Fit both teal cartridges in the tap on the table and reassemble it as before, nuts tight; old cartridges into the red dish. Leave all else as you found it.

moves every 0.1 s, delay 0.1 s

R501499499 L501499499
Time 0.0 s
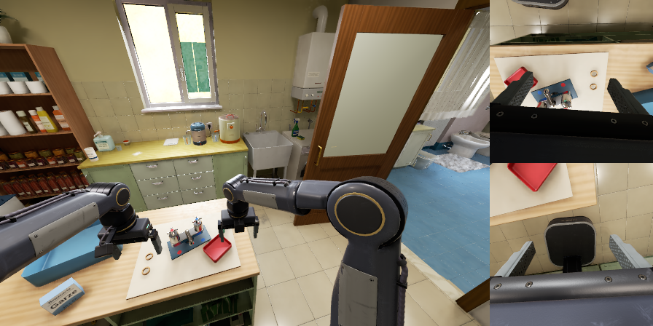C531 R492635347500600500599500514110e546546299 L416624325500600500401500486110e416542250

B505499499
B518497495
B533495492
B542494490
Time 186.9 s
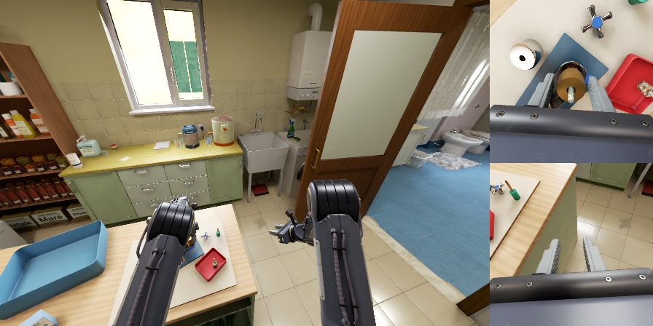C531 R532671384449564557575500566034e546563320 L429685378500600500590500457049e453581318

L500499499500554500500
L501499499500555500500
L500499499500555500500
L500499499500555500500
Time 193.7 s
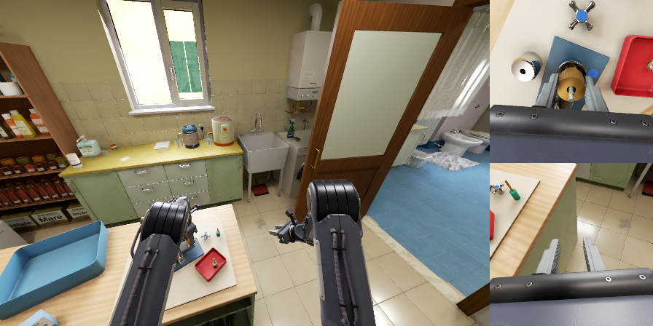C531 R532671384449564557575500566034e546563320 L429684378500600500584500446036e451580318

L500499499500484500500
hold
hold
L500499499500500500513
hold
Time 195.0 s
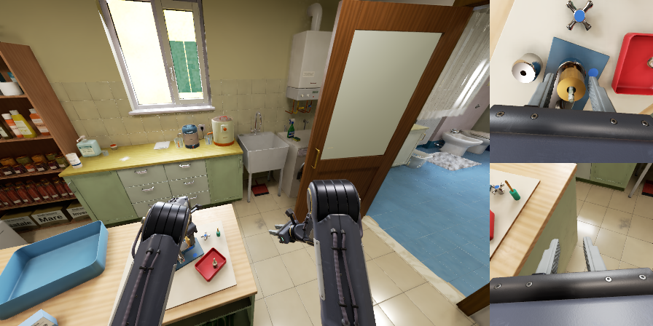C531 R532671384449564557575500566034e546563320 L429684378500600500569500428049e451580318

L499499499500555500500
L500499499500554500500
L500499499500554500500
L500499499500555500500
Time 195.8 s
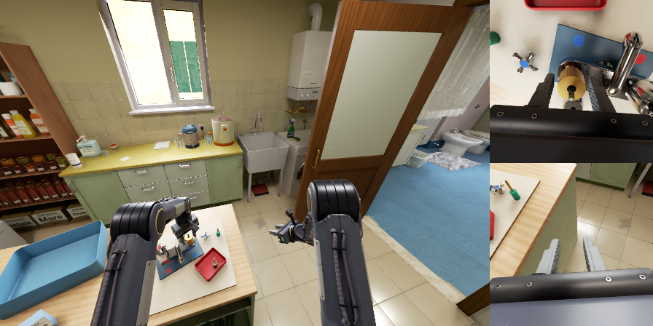C531 R532671384449564557575500566034e546563319 L429684378500600500424500435049e436577316

L500499499500555500500
L500499499500555500500
L500499499500553500500
L500499499500553500500
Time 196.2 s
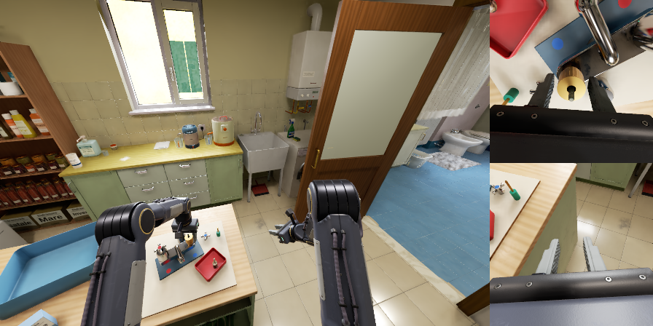C531 R532671384449564557575500566034e546563320 L429684378500600500401500511049e429578315

L500499499500554500500
L500499499500555500500
L500499499500552500500
L500499499500536500500
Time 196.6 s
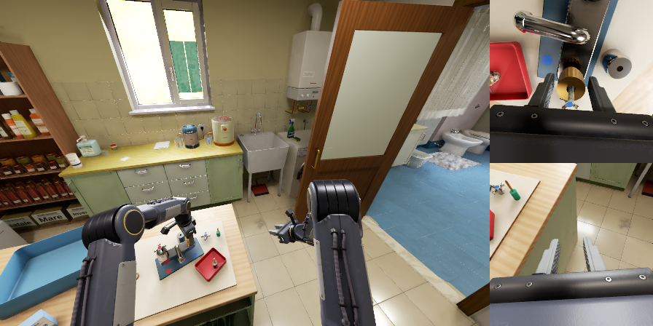C531 R532671384449564557575500566034e546563319 L429684378500600500438500579049e422580314

L500500499500515500500
hold
L500499499500500500460
L500499499500500500460
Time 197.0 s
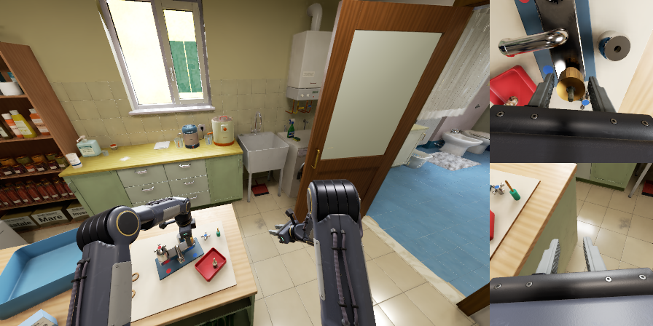C531 R532671384449564557575500566034e546563319 L429684378500600500467500594049e420581314

L500499499500500500460
hold
L500499499500500500460
hold
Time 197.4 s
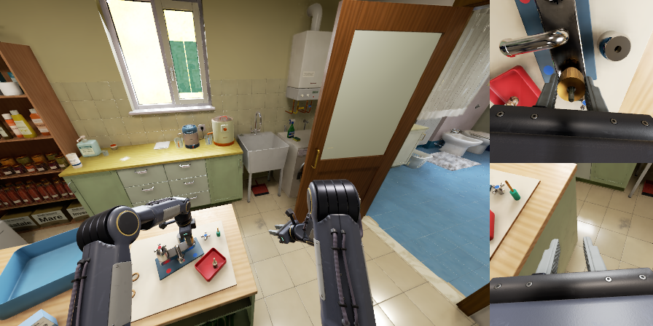C531 R532671384449564557575500566034e546563320 L429684378500600500467500594036e420581314

L500499500501498500500
L500499500501481500500
L500499500500460500500
L500499500500449500500
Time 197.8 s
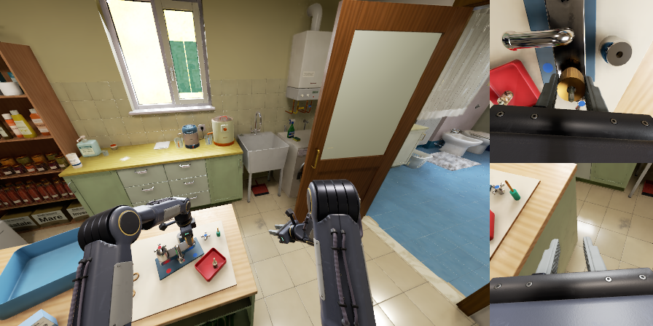C531 R532671384449564557575500566034e546563320 L429684378500600500449500586036e421581314

L500499500500447500500
L500499500500445500500
L500499500500446501500
L500499500500445501500
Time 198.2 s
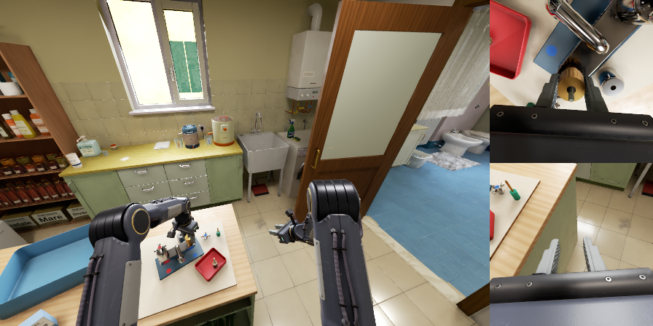C531 R532671384449564557575500566034e546563320 L429684378500600500403500525036e426579315

L500499500500444500500
L500499500500445500500
L500499500500445501500
L499499500500444501500
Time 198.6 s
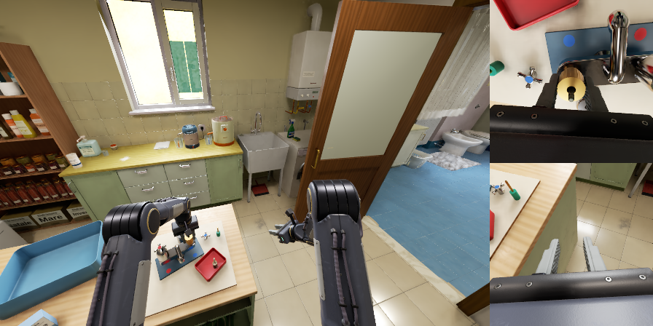C531 R532671384449564557575500566034e546563320 L429684378500600500415500448036e433578316

L499499500500444500500
L499499500500444500500
L499499500500446501500
L499499500500445500500
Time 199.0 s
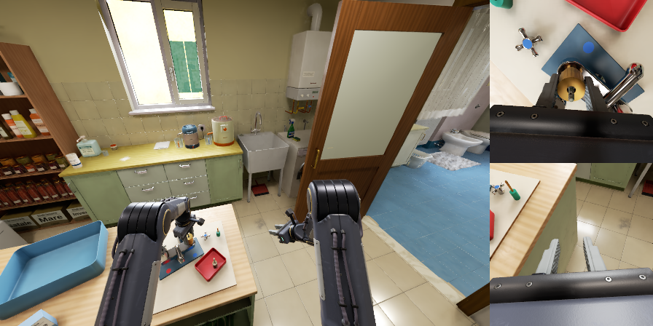C531 R532671384449564557575500566034e546563320 L429684378500600500480500402036e440578316

L499498500500445500500
L499498499500445501500
L499497499500446500500
L500497499500445500500
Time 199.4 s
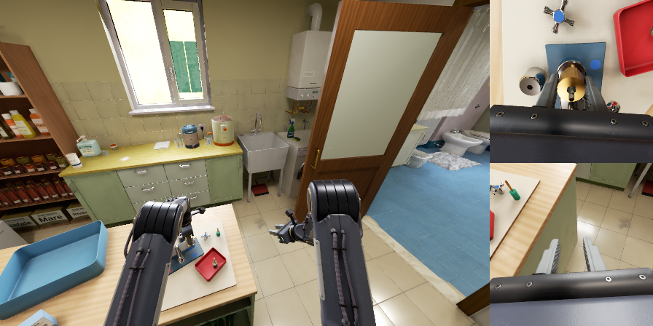C531 R532671384449564557575500566034e546563319 L429684378500600500556500417035e447579317

L500498499500446500500
L500498499500464500500
L500499499500486500500
hold
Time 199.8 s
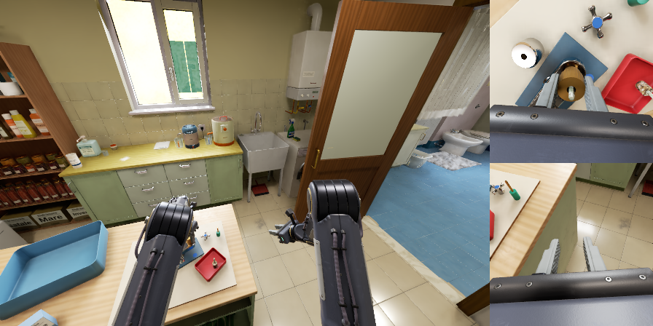C531 R532671384449564557575500566034e546563319 L429683378500600500594500466035e453580318

hold
L499485499
L500470499
R500499499 L502457499e506481488
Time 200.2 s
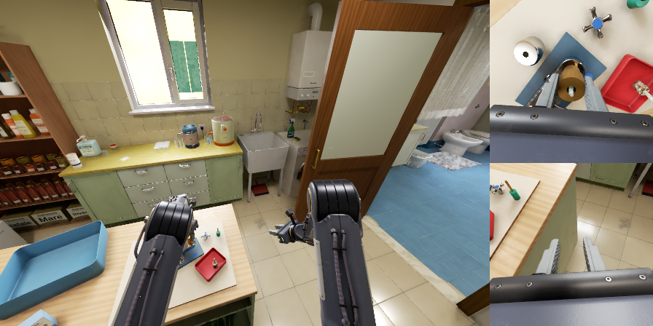C531 R532671384449564557575500566034e546563319 L429679378500600500594500467035e454579317

L506454498500501500500
L517471499500507500500
L529493500500513500500
L538513501500516500500
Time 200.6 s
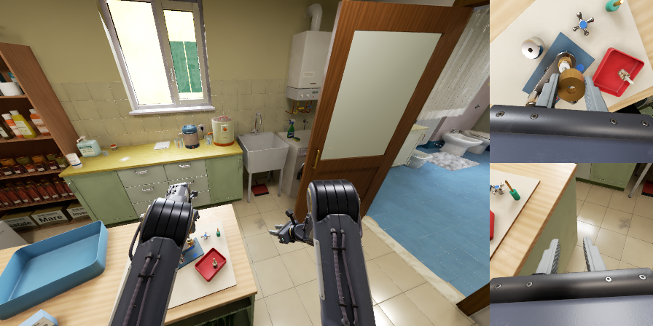C531 R532671384449564557575500566034e546563320 L434665378500600500592500461035e456572312

L544523501500518500500
L545527500500519500500
L543526500500518500500
L539525500500518500500
